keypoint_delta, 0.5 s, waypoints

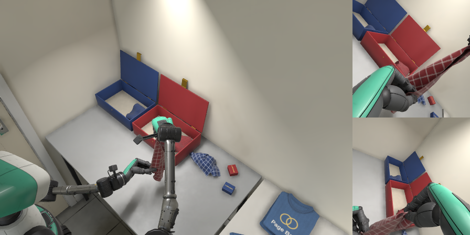R -80 844 696, -5 98 19, -26 -20 95, 0, tips 14 41 125, 22 49 125, 4 48 126, -13 47 122, -27 49 109. L -109 1016 660, 98 21 4, 6 -10 -99, 0, tips 14 -40 125, 20 -50 125, 4 -48 126, -12 -47 122, -28 -49 110. Base. Camera 1205, -1 73 69, 100 1 0

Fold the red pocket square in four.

R497505494497501502500500502t504523491i497488496m501493496r500501500l500500500 L486491512495515492497513493t504478491i499511495m500507496r500499500l500500500 B500500500
